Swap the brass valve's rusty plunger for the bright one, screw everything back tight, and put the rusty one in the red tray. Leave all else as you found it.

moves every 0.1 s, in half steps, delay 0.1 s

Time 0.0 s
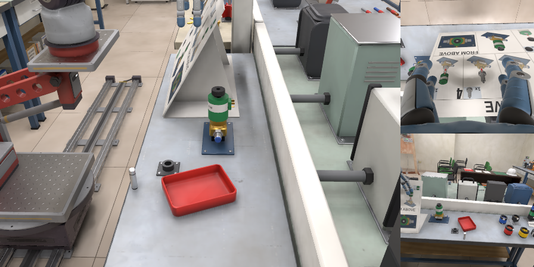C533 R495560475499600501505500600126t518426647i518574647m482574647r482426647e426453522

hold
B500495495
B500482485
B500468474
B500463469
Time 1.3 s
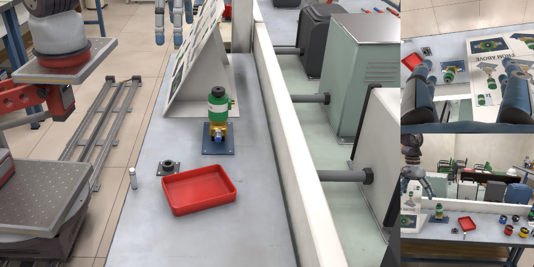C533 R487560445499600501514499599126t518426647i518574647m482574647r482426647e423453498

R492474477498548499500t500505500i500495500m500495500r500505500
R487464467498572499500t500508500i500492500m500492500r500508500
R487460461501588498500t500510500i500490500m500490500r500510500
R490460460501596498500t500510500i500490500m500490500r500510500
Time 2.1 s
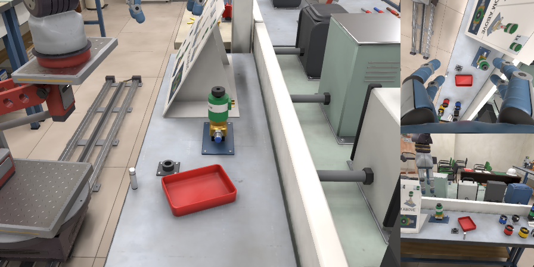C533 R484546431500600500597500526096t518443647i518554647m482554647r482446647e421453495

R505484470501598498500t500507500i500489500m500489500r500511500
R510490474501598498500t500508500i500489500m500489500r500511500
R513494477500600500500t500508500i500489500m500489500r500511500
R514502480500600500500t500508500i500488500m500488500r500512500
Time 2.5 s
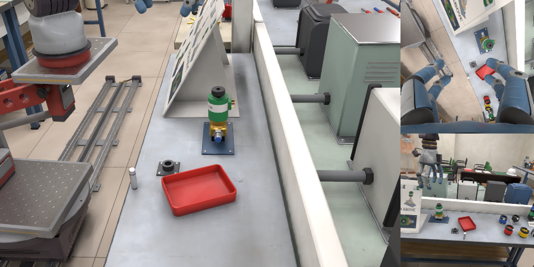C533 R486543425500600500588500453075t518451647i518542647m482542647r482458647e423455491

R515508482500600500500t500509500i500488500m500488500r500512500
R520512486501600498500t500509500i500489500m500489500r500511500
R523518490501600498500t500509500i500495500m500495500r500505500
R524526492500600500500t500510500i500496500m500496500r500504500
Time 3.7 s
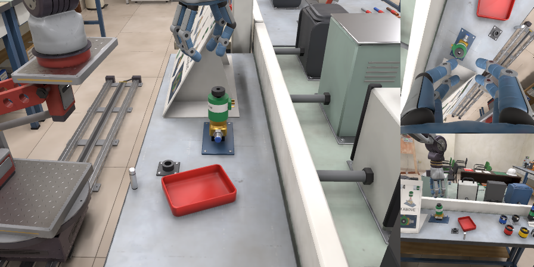C533 R503566422500600500407500463035t518474647i518525647m482525647r482475647e438464481

R527554515501566498500
R517538511501546498500
R512524509500528500500
R507512505500514500500
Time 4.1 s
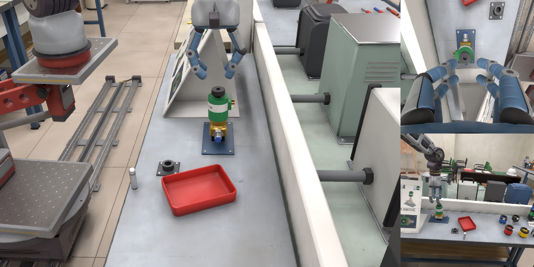C533 R508576425500600500400500506036t518474647i518526647m482526647r482474647e444468479

R504508501500508500500
hold
hold
hold
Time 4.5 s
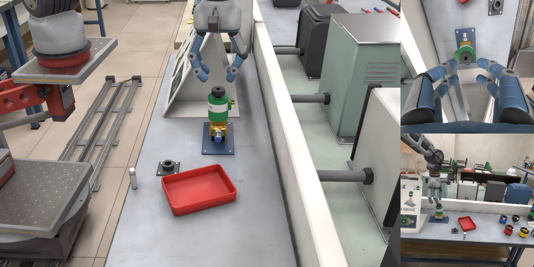C533 R509578426500600500401500512036t518474647i518526647m482526647r482474647e445469479

R502508501
R502516501
R503516499
R501512498
R500518500
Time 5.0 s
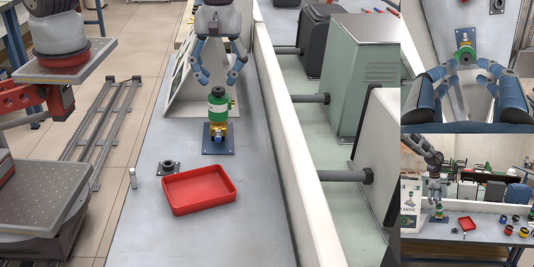C533 R509580426500600500401500512036t518474647i518526647m482526647r482474647e446470478

R500524500
R500522500
R500516500
R500510500
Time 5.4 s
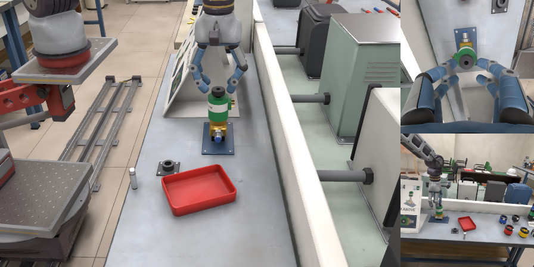C533 R509585426500600500401500512036t518474647i518526647m482526647r482474647e448472477

hold
hold
Rt500502500i500498500m500498500r500502500
Rt500506500i500495500m500495500r500505500
hold
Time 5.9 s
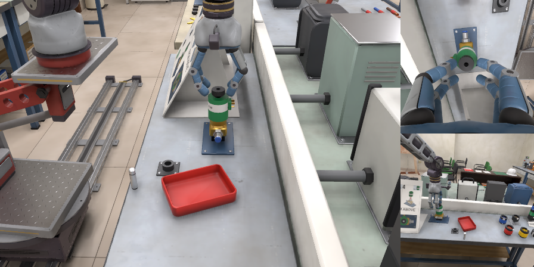C533 R509586426500600500401500512036t518474647i518526647m482526647r482474647e448472477

Rt500506500i500495500m500495500r500505500
Rt500500499i500495500m500495500r500505500
Ri500495500m500495500r500505500
Rt500508497i500491497m500491497r500509497
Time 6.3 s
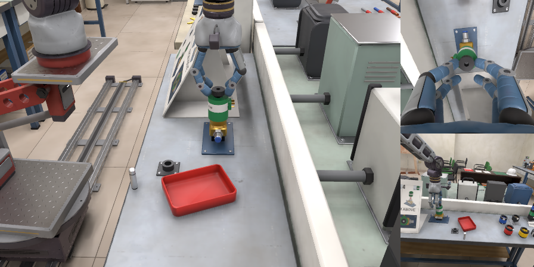C533 R509586426500600500401500512026t518479647i518520647m482520647r482480647e448472477

Rt500518494i500480491m500481491r500519491
Rt500525490i500470485m500472485r500528485
Rt500524490i500470485
Rt500525489i500469484m500483491r500517491
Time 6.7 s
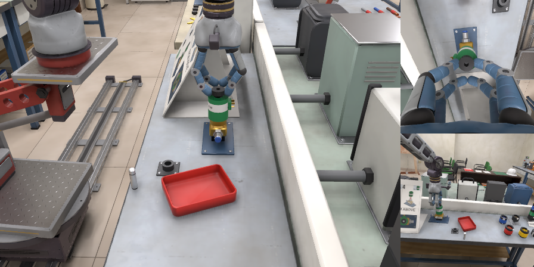C533 R509586426500600500401500512022t519480646i518518646m482506641r482494641e448472477

Rm500484492r500516492
Rt500524490
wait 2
R496498500500484500500
R493498502500468500500
R494500500500462500500
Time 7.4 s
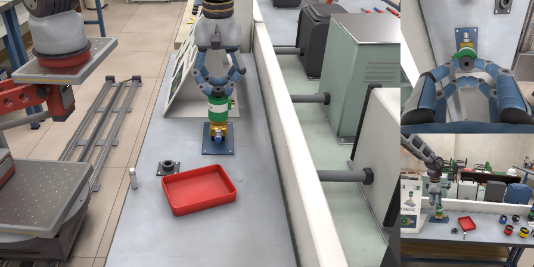C533 R509586426500600500400500504022t519481646i518518646m482505641r482495641e448472477

R493498497500460500500
R493498497498460499500
R493500497498460499500t499521491i500472487m500487493r500513493
R493498497499454502500t499523490i501470485m500484492r500516492
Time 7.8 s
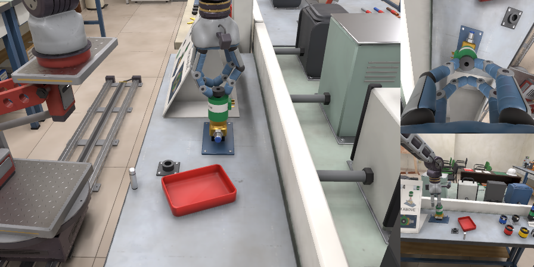C533 R508586426500600500403500475021t519481646i518518646m482505641r482495641e447471477

R491498496499444502500
R490500494500420500500i501470485
R487500489500398500500i501470485
R488498487499390502500t499522491i501471486m500485492r500515492
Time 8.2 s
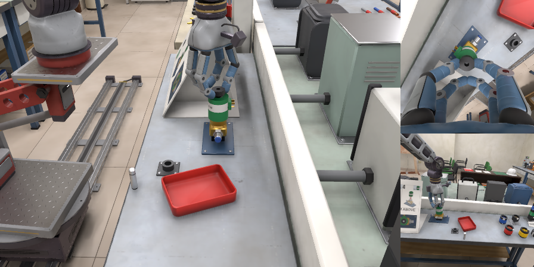C533 R506586424500600500429500430021t519481646i518518646m482505642r482495642e446471476

R491498484499388502500
R496500483500388500500t500521491i501472487m500487493r500513493
R498500482500386500500t500520492i501473488m500488494r500512494
R502498484498386499500t500519492i501474488m500489494r500511494
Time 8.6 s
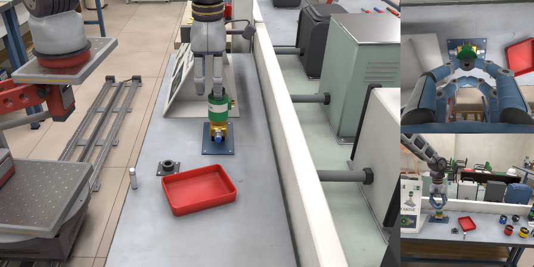C533 R504586421500600500505500400021t519482646i518518646m482505642r482495642e446471475

R506500485497388501500t499518493i501475489m500490495r500510495
R509500487499388502500t499517493i501475489
R513500488499386502500t499516494i501476490m500491496r500509496
R516500493500386500500t500515494i501477490m500492496r500508496
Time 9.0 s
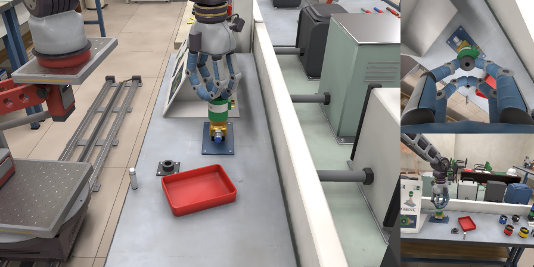C533 R506586418500600500579500438021t518482646i518519646m482506642r482494642e447473473

R517500496500386500500i501477490
R517500500499386502500t500514494i501478490m500493496r500507496
R518500503499386502500i501478491m500493497r500507497
R516500508500388500500t500514495i501478491
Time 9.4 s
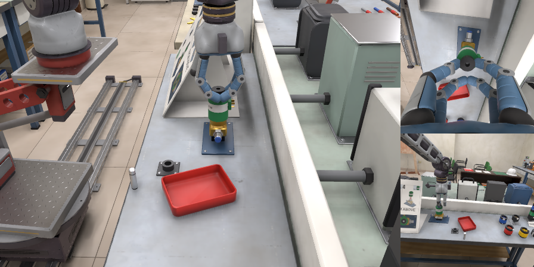C533 R510586417500600500598500519022t518482646i518519646m482506642r482494642e449475472

R513500509500388500500t500515494i501476490m500491496r500509496
R512500513499386502500i501475489
R509500516499386502500i501476490
R505500519500386500500i501477491m500492496r500508496
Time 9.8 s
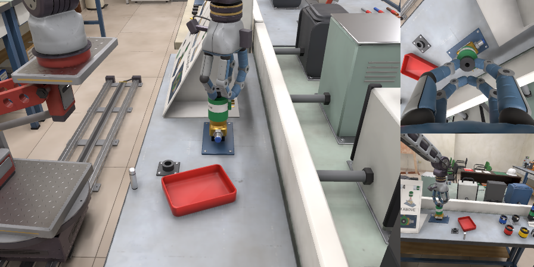C533 R513586419500600500550500586022t518482647i518519646m482506642r482494642e451476472

R504500519500392500500
R501500515500412500500
R498500512500436500500
R497500507500464500500
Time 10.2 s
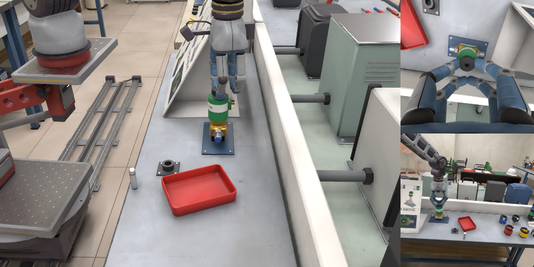C533 R513586422500600500480500598022t518481647i518519646m482506642r482494642e451475474

hold
hold
R500500500500504500500t500512495i501483493m500494497r500506497
R500500500500510500500t500504499i500494498m500498499r500502499
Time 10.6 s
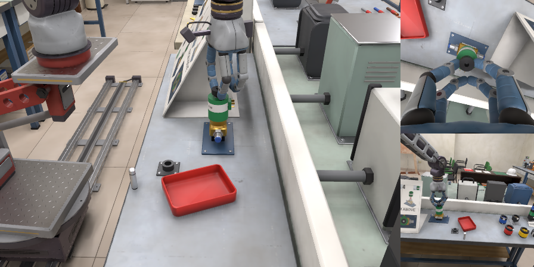C533 R513586423500600500470500595022t518481647i518518646m482506642r482494642e450475475

R500500496500530500500t500499500i500501500m500501500r500499500
R501500492500550500500
R498500489500578500500i500501500m500501500r500499500
R497500486500600500500t500500499i500501500m500501500r500499500
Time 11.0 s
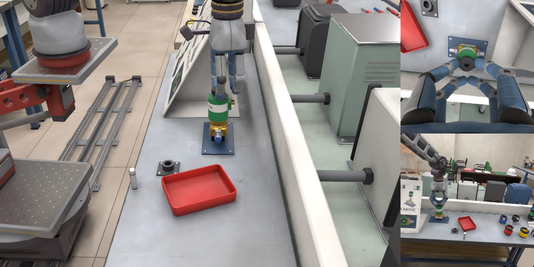C533 R513586421500600500498500600026t518479647i518520647m482507643r482493643e451475474

R496500483500610500500t500498500i500503500m500503500r500497500
R493500484501612498500t500493500i500507500m500511502r500489502
R488500487501610498500t500493500m500514503r500486503
R487500491501610498500t500496500i500504500m500514503r500486503
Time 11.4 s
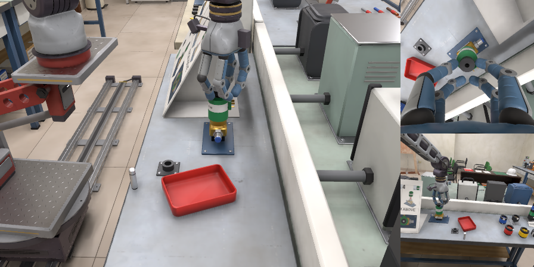C533 R512586418500600500572500569034t518475647i518524647m482513643r482487643e450476472

R486500492500612500500t500501500i500501500
R482498495502612501500i500499500m500506501r500494501
R481500499503610499500m500503501r500497501
R481500504501610498500
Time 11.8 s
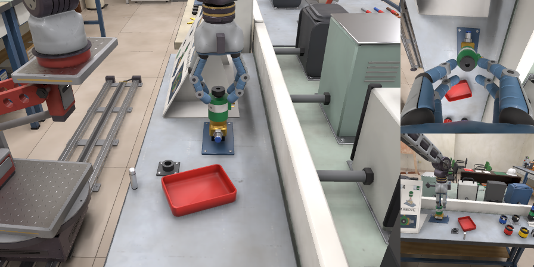C533 R508585417500600500600500492037t518474647i518527647m482524646r482476646e449475472

R486500509500612500500
R487500510500612500500
R489500513500610500500
R490500515501610498500
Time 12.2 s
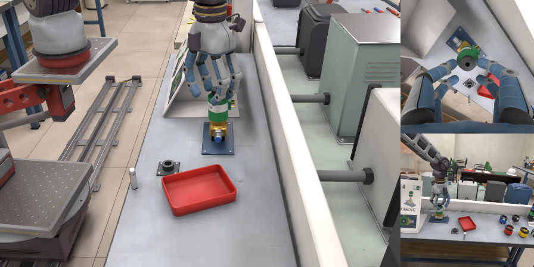C533 R505586418500600500561500421036t518474647i518526647m482526646r482474646e447473473

R495500518501612498500
R500500517500612500500
R504500517500610500500
R505500515501610498500
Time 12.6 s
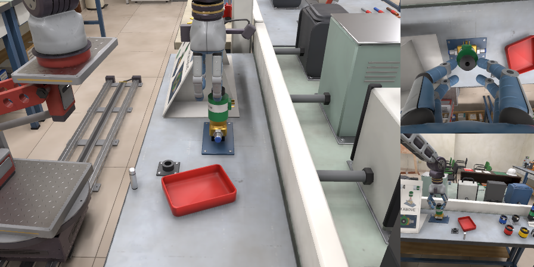C533 R504586422500600500481500402036t518474647i518526647m482526646r482474647e445471475

R508500514503612499500
R512500513503612499500
R515500512500610500500
R514500508500606500500t500502500i500498500m500498500r500502500
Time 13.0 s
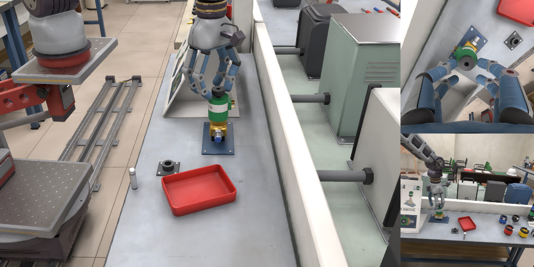C533 R506586425500600500414500448036t518474647i518526647m482526646r482474647e446471476

R514500503500588500500t500506500i500495500m500495500r500505500
R511500500500564500500
R506500500500534500500t500506500i500495500m500495500r500505500
Rt500501500i500495500m500495500r500505500
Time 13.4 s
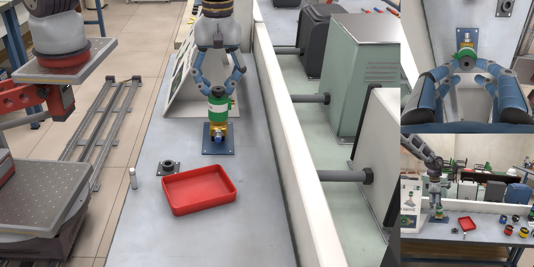C533 R509586426500600500400500504027t518479647i518522647m482522646r482478646e448472477

Rt501503499i500497499m500497499r500503499
Rt501508497i500490497m500491497r500509497
Rt500514495i500484494m500485494r500515494
R498500499500498500500t500516494i500480492m500483493r500517493
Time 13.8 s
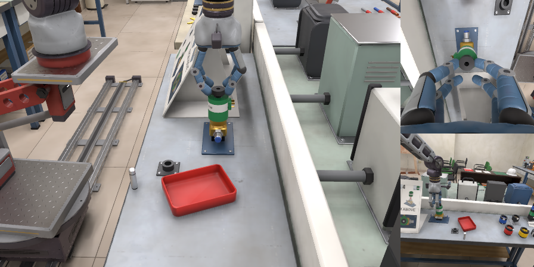C533 R509586426500600500400500506024t519480647i518520646m482515645r482485645e448472477

R498500499500492500500t500516493i500480491m500487494r500513494
R494500500500474500500t500517493i500479491
R490500498500450500500t500516493m500494497r500506497
R486498497500424500500t500514494i500482493m500496498r500504498
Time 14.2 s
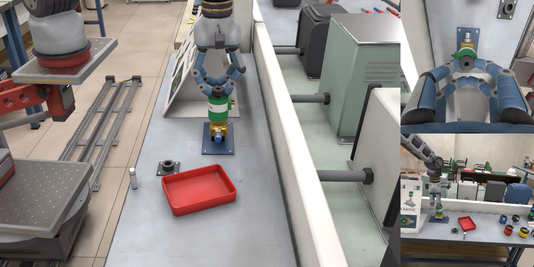C533 R508586426500600500400500491022t518481646i518518646m482506641r482494641e448472477

R485498494500402500500t500516494i500480492m500494497r500506497
R485498490500392500500
R487498489499390502500
R491500486497390501500
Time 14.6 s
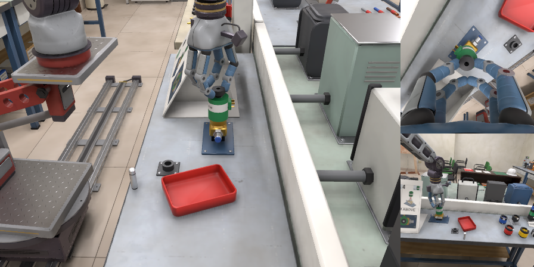C533 R505586424500600500432500427022t519481646i518519646m482506641r482494641e446471476

R493500484498390499500
R496498483500390500500
R500498483499390502500
R505500482499390502500
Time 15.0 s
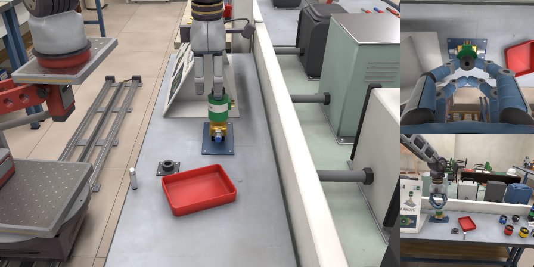C533 R504586421500600500508500400022t519482646i518519646m482506641r482494641e445471475

R508500486500390500500
R511500487500390500500
R513500490500390500500
R516498493500390500500
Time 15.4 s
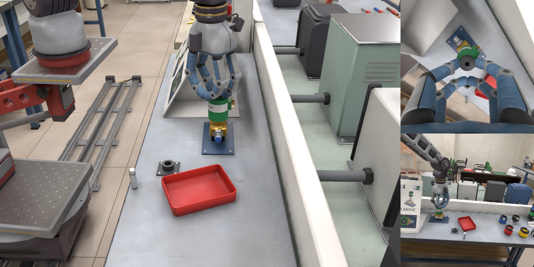C533 R506586418500600500579500439022t519482646i518520646m482506641r482494641e447473473

R517498496498390499500
R517500500497390501500t500513494i501479491m500495498r500505498
R516500504499390502500t500513495i501480492
R516500508499390502500i501480492
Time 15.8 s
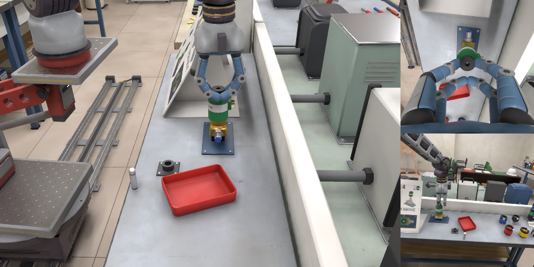C533 R510585417500600500598500517022t518482646i518519646m482506641r482494641e449475472

R513500511500390500500t500514494i501479491m500494497r500506497
R512500513500390500500i501478491
R509500516499390502500i501479491
R505498519499390502500t500515494i501479491
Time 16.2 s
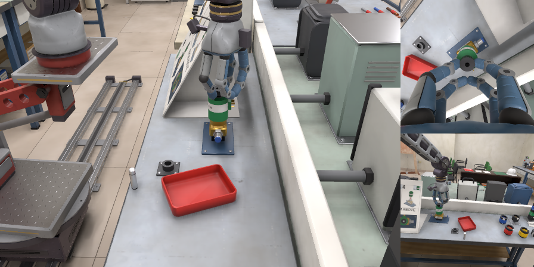C533 R513586419500600500554500584022t518482646i518519646m482506641r482494641e450476472

R502498518500394500500i501479491
R499500515500414500500i501479491r500507497
R498500512499438502500t500512496i501484494m500495498r500505498
R497500507499470502500t500504498i500494498m500498499r500502499
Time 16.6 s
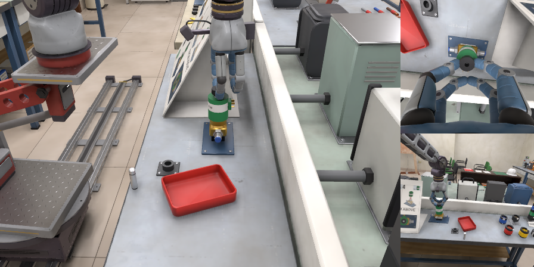C533 R514585422500600500486500599022t518481646i518519646m482506641r482494641e451475474

R497500501500498500500t500499500i500501500m500501500r500499500
R499500497500526500500
R498500493502550501500i500501500m500501500r500499500
R498500489502576501500t500500499i500501500m500501500r500499500
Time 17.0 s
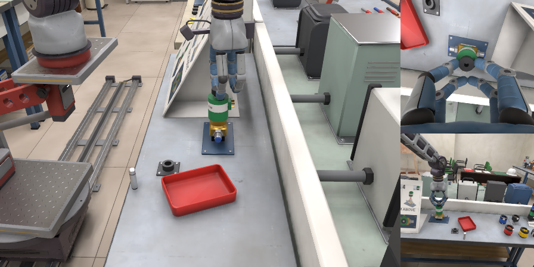C533 R513585422500600500491500600026t518479647i518520646m482507642r482493642e451475475

R496500483501598498500t500498499i500503500m500503500r500497500
R494500483501608498500t500495500i500506500m500510502r500490502
R491500486500610500500m500513503r500487503
R489500489500610500500t500498500m500513504r500487504
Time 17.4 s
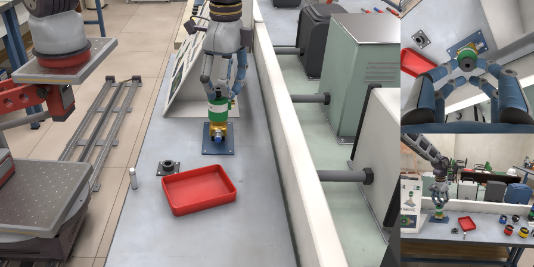C533 R512586418500600500560500580033t518476646i518524646m482513642r482487642e450476473

R487498491500610500500i500501500m500509503r500491503
R483498494501610498500m500506502r500494502
R484500496501610498500
R483500500500610500500
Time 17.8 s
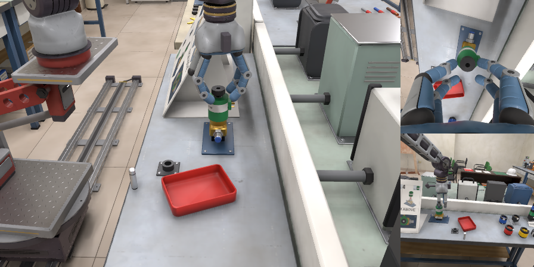C533 R509585417500600500600500510036t518475646i518526646m482524646r482476646e449475472

R483502504502610501500i500499501
R484500509501610498500
R487500512500610500500
R491498513500610500500
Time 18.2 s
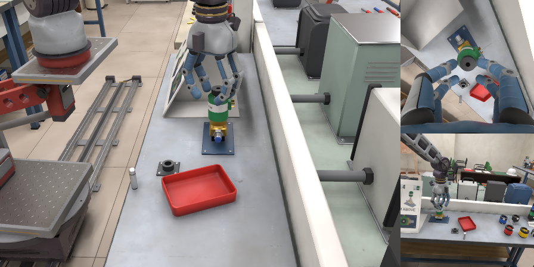C533 R506585418500600500574500433035t518475646i518526647m482525646r482475646e447473473

R492500514501610498500
R496500516501608498500
R500500517502608501500
R502500518502610501500
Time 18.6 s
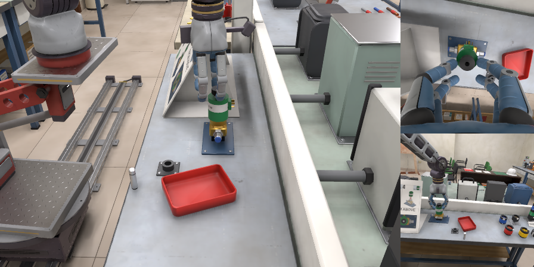C533 R504585421500600500501500400035t518475646i518525647m482525646r482475646e445471475

R504500517501610498500
R509500514501610498500
R513500511500610500500
R513500509500610500500
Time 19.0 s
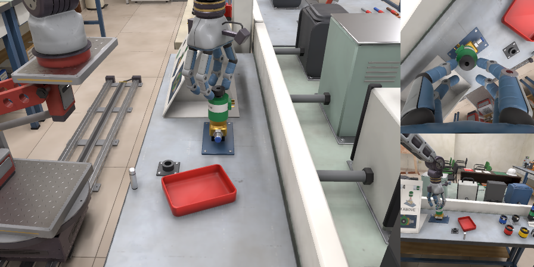C533 R506585425500600500426500432035t518475646i518525647m482525646r482475646e446471476

R514500508500606500500i500497499m500499500r500501500
R514500503500586500500t500504500i500494499m500496500r500504500
R510500502500562500500i500494500
R504500500501534498500m500496500r500504500
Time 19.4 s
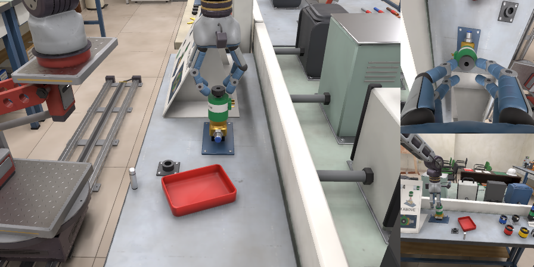C533 R509585426500600500400500496030t518477646i518522646m482523646r482477646e447471477

Rt500504500i500496500m500496500r500504500
Rt500499501i500499500m500496501r500504501
Rt500503499i500494498m500496499r500504499
Rt500509497i500485495m500488496r500512496
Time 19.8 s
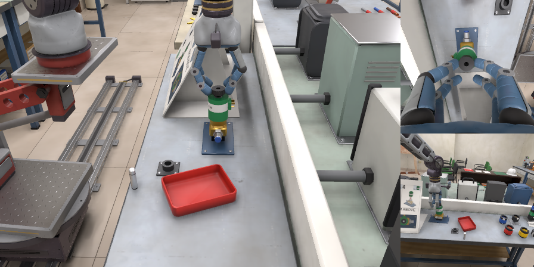C533 R509585426500600500400500506026t518478647i518520647m482519647r482481647e448471477

R500500500500498500500t500516494i500477490m500481491r500519491
R500500500500492500500i500477490m500483492r500517492
R496500500500472500500t500517494i500476490m500487495r500513495
R492500499499450502500m500491497r500509497
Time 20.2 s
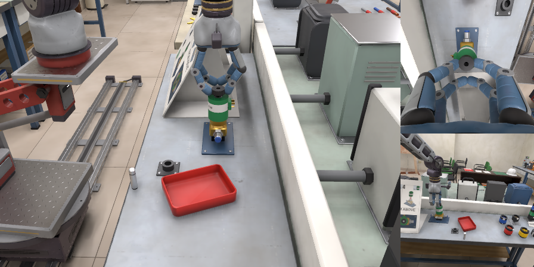C533 R509585426500600500400500500022t518480646i518518646m482506641r482494641e448471477

R489498496499424502500i500476490
R486498492500402500500m500491496r500509496
R487500491500392500500
R487500489500390500500
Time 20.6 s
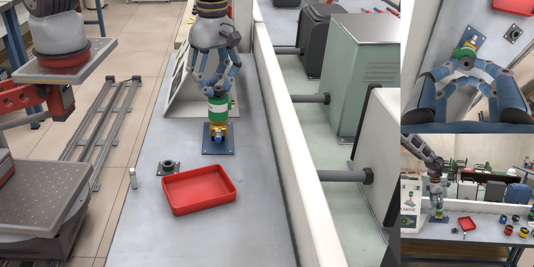C533 R506585425500600500418500442022t518480646i518518646m482506642r482494642e446471477

R491500486500390500500
R493500484497390501500
R498500484497390501500t500515494i500477490m500492496r500508496
R502500484500390500500
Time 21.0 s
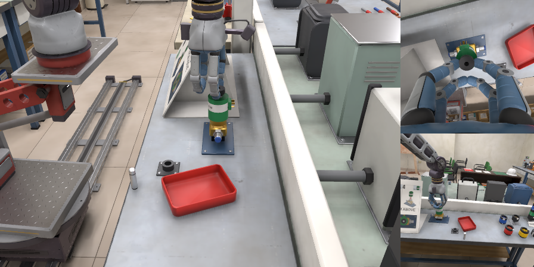C533 R504585422500600500488500401022t518481646i518518647m482506642r482494642e445471475

R504500484500390500500t500514495i500477491m500493497r500507497
R508500486499390502500i500478491m500494497r500506497
R511500489499390502500
R512500492500390500500t500513495i500478491m500495497r500505497
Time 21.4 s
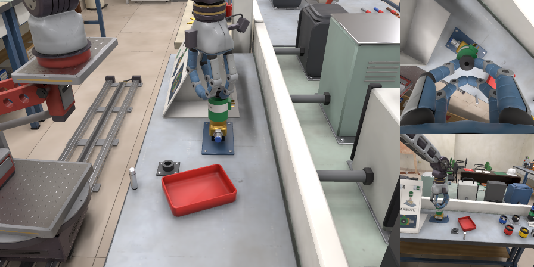C533 R505585418500600500565500424022t518481646i518519647m482506642r482494642e446473473

R513500494500390500500t500512496i500479492m500495498r500505498
R515500495499390502500t500511496i500480492m500496498r500504498
R517500500499388502500
R516500504499388502500
